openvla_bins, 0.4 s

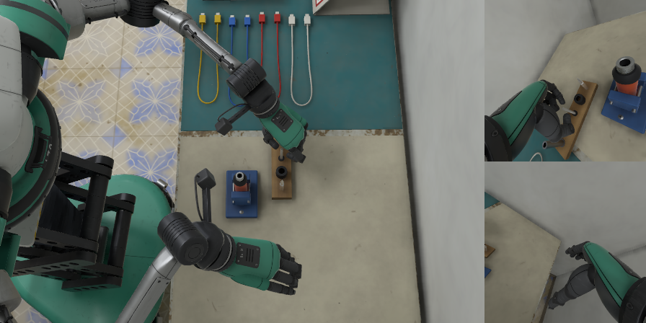R 28 176 1085, 4 37 93, 99 8 -7, 96, tips 15 -12 123, 21 106 124, 4 106 125, -13 107 122, -28 104 102. L 89 -21 1404, 4 38 93, -80 -55 26, 11, tips 17 -28 106, 17 -66 108, 6 -43 74, -10 -40 66, -21 -39 60. Camera 1347, -4 -37 -93

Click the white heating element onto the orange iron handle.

128 128 128 128 128 128 255 128 128 128 128 128 128 128 128 128 128 128 128 128 128 128 129 135 145 128 128 128 30 128 128 128 128 128 128 128 128 128 128 128 128 128 128 128
